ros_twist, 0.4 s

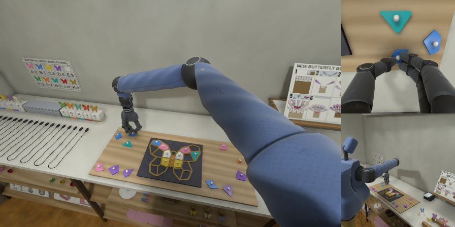R 928 -3 40, 1 0 -100, 55 83 0, 5, tips 0 -15 176, 15 13 178, -15 12 178. Head -17 38. Camera 142 -29 786, 75 -23 -62, -29 -96 0

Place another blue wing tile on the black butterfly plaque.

twist: {linear: {x: -0.017, y: -0.011, z: 0.068}, angular: {x: 0.00, y: 0.00, z: 0.01}}
gripper: {position: 0.001}
thumb: {thumb_x: 0.000, thumb_y: 0.000, thumb_z: 0.000}
index: {index_x: 0.000, index_y: 0.000, index_z: 0.000}
middle: {middle_x: 0.000, middle_y: 0.000, middle_z: 0.000}
head: {pan: 0.00, tilt: 0.00}
